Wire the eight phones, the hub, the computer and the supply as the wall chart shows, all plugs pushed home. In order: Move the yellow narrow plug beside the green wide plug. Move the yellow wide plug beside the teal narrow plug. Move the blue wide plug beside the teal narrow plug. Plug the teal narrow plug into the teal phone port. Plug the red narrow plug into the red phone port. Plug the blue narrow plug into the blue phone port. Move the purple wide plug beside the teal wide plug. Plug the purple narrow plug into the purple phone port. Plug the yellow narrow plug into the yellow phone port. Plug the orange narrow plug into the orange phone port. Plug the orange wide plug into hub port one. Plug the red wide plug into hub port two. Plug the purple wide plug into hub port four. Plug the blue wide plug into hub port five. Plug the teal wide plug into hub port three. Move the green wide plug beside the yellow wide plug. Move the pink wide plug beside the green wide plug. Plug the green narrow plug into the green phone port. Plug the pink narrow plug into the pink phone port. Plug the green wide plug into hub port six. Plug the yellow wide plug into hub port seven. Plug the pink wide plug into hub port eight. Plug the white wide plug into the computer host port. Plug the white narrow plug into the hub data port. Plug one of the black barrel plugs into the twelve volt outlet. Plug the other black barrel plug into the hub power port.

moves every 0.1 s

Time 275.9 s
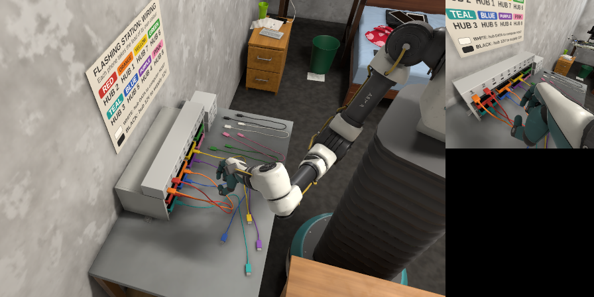C550 R494699381444583494487499599010t517529607i517565608m507543575r490540566l479539560e582686408

R523500491500473499500
R523500491500473500500
R523500491500473500500
R523500491500473499500
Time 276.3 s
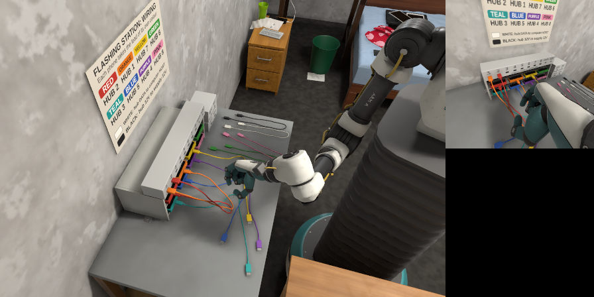C550 R505700375454583470445499584010t517529607i517565608m507543575r490540566l479539560e594691418

R523499491501473499500
R523500491501473499500
R522500490500473499500
R522500490500472499500
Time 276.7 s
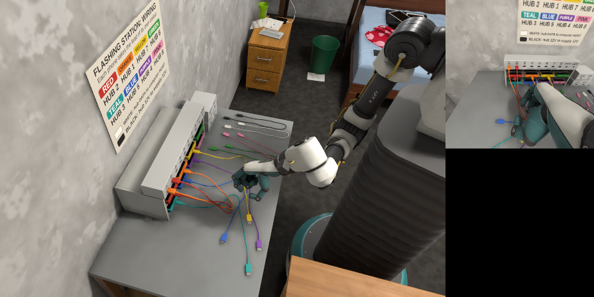C550 R515700371470585456417500556010t517529607i517565608m507543575r490540566l479539560e602693429

R522500490500472499500
R522503490501473500500
R521508490501474500500
R517523491500478499500
